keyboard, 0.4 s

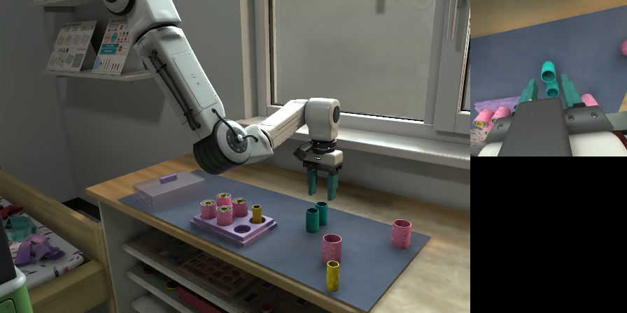R 217 446 1014, 0 100 0, 74 0 -67, 49. Base. Camera 549, -2 31 95, 100 5 0

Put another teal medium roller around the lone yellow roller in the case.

> f8
